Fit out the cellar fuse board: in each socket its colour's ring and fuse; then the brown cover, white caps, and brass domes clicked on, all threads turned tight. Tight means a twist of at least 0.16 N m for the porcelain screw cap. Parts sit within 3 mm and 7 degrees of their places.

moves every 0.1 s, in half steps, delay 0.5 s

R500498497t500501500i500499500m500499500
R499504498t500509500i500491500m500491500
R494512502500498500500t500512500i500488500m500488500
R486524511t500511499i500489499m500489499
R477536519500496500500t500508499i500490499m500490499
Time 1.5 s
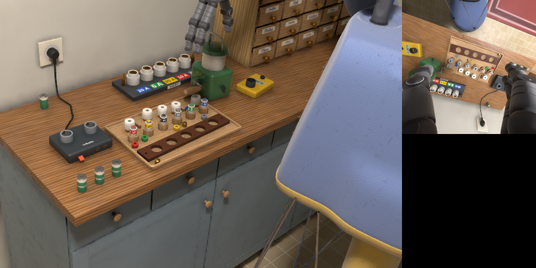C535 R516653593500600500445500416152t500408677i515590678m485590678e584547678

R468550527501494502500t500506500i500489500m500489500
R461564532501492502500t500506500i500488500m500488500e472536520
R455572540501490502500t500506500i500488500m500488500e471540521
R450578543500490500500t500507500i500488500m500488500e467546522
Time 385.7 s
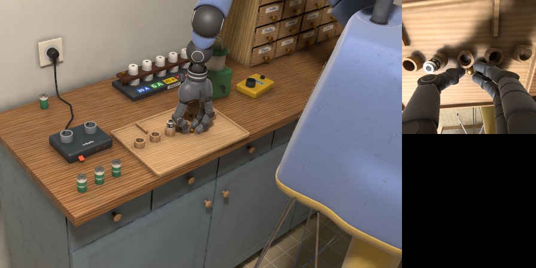C535 R509732594500600500585500552015t500481676i515518678m485518678e543571666

Rt500502499i500499499m500499499
Rt500505498i500497498m500498498
Rt500506498m500499499
Ri500497499m500498499
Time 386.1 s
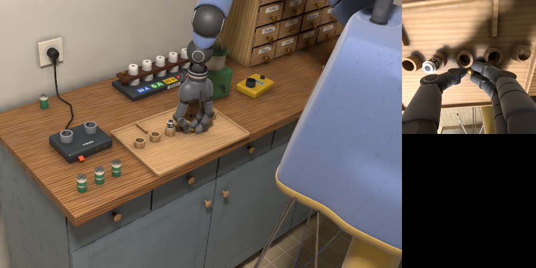C535 R509732594500600500585500552007t500484677i515513678m485513678e544571667

hold
hold
R502498499t500504499
Rt500503499m500499500
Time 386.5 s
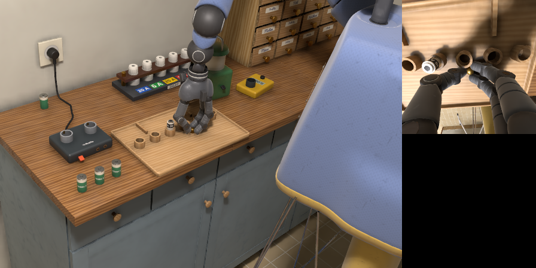C535 R509732594500600500585500552004t500485676i515512678m485510678e544571667

Rt500502499i500498499
R500496497
Rm500499500
R500496497
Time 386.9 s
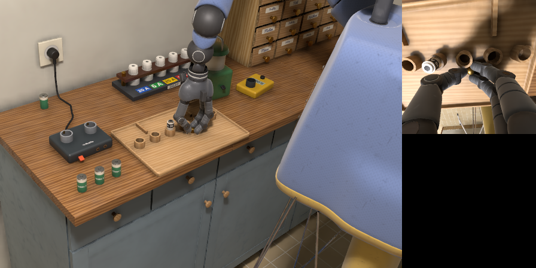C535 R509732594500600500585500552003t500485676i515512678m485510678e544571667

R500494497
R500492497
R500488497e506490495
R500488497e507490496
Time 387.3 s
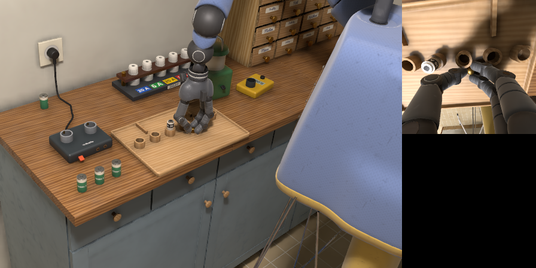C535 R509732594500600500585500552004t500485676i515512678m485511678e544571667

R502488496e506494501
R500492497e504500505
Re501502504
hold
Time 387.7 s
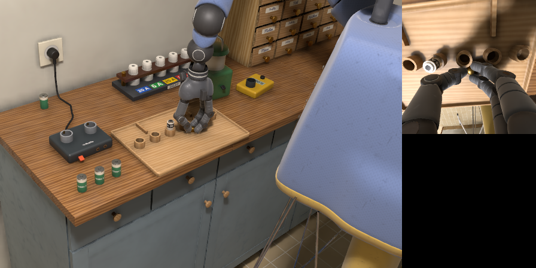C535 R509731594500600500585500552004t500485676i515512678m485511678e544571667

hold
R502482499
R500462500
R492436512501504502500
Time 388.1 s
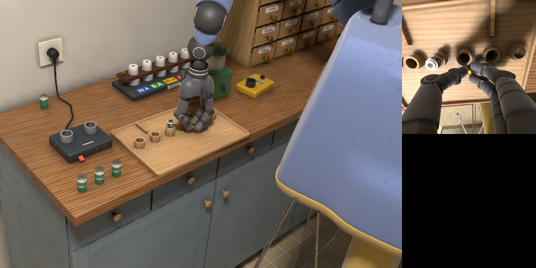C535 R509730594500600500585500552004t500485676i515512678m485511678e545568666

R482420528500508500500e558454517
R463420553500512500500e566460526
R451434576500516500500e560476536
R444454595500520500500e551494541
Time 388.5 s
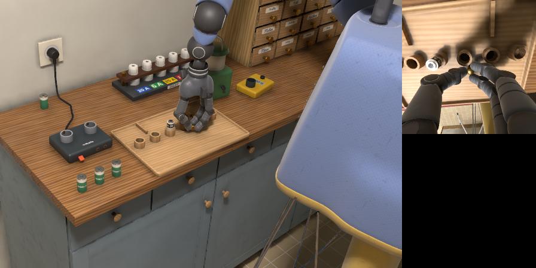C535 R509727594500600500585500552004t500485676i515512678m485511678e548566666

R443464604500524500500e543502540
R447472608502526499500e537508539
R452472612502528499500e533528556
R463476616501530502500e536544569
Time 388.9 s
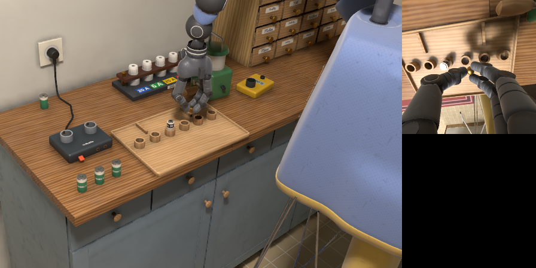C535 R505714601499600500588500548004t500485676i515512678m485511678e557559669

R472484621501532502500e539544569
R485490624503532500500e541556572
R496494622503534500500
R509498622503534500500e554560572
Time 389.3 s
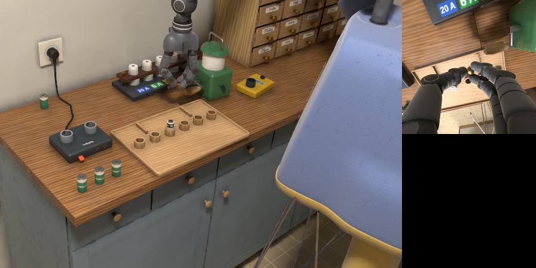C535 R492706625500600500595500531004t500485676i515512678m485511678e569560681

R522498622503534500500e559556568
R535502621503532500500e564544559
R542506618503530500500e566530546
R550514612503526500500e567528541
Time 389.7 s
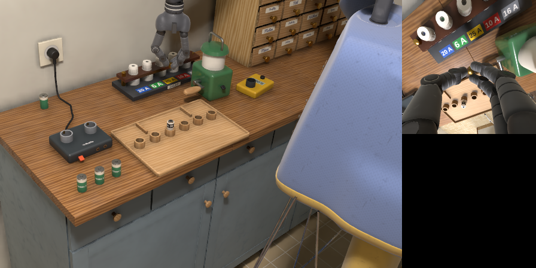C535 R487703648500600499599500511004t500485676i515512678m485511678e576567693

R553522606502524499500e566530539
R553522596500522500500e562534537
R548522580501518502500e558556543
R534528555503512500500e540556537
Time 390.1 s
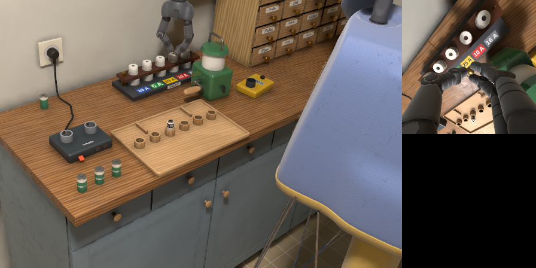C535 R491703674500600500599500487004t500485676i515512678m485511678e589577706

R521532532502508499500
R509526511
R503518500
R502508496
